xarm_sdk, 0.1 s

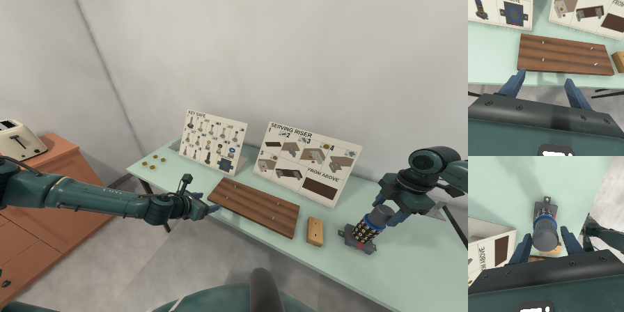R 465 -412 965, -2 -2 -100, -100 -5 2, 57. L 461 163 914, 67 -37 -64, -48 -88 1, 78. Base. Camera 115 13 1404, 79 12 -60, 15 -99 0
right.set_servo_cartesian([465.0, -412.2, 965.3, 178.7, -0.9, -86.8])
right.set_gripper_position(441)
left.set_servo_cartesian([460.8, 163.4, 914.4, 179.4, -49.9, -28.3])
left.set_gripper_position(606)
base.move(0.0, 0.0, 0.0)

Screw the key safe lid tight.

right.set_servo_cartesian([464.9, -412.2, 964.3, 178.7, -0.4, -61.3])
left.set_servo_cartesian([460.9, 163.2, 914.5, 179.4, -49.9, -28.3])
base.move(0.0, 0.1, 0.0)
